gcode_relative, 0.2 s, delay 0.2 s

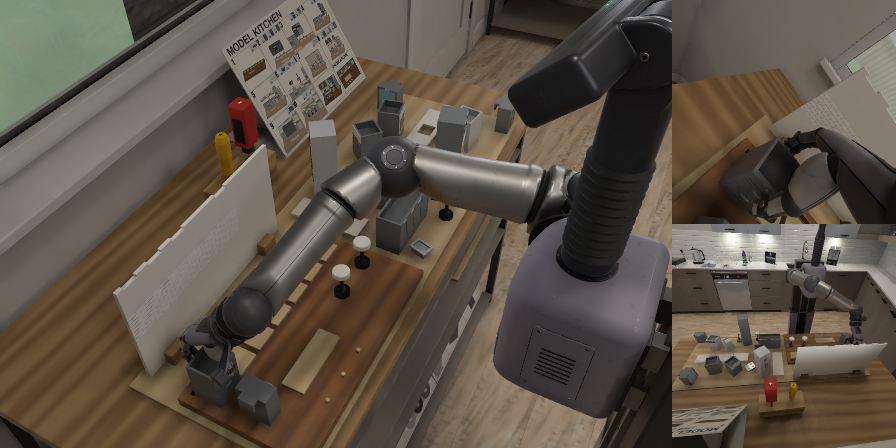R 541 166 105, -1 -2 -100, 100 2 -1, 64, tips 12 0 104, 20 77 106, 5 77 105, -8 34 52. Base. Camera 39 580 993, 37 -62 -69, -87 -48 -4

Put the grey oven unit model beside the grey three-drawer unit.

G91 G1 X-0.1 Y-0.1 Z10.2 A0.0 B0.0 C0.0 S64.4
